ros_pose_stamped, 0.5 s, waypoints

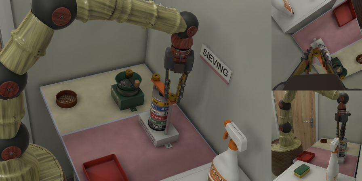R 600 -46 244, 0 0 -100, -83 56 0, 27. Camera -75 -809 1088, 43 64 -64, 86 -51 7
pose: {position: {x: 0.6003, y: -0.0461, z: 0.2435}, orientation: {x: 0.467, y: -0.884, z: -0.003, w: 0.000}}
gripper: {position: 0.0270}

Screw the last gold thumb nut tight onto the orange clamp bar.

pose: {position: {x: 0.6002, y: -0.0461, z: 0.2430}, orientation: {x: 0.462, y: -0.887, z: -0.002, w: 0.001}}
gripper: {position: 0.0400}
